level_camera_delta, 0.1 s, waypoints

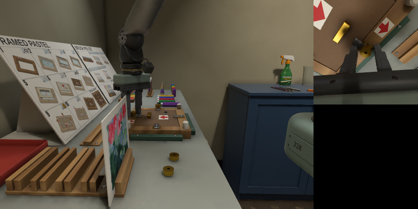R -76 175 631, 0 100 0, -74 0 -68, 30. Base. Camera 219, 0 23 97, 100 0 0

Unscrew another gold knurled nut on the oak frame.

R499500499500557500500 B500501500
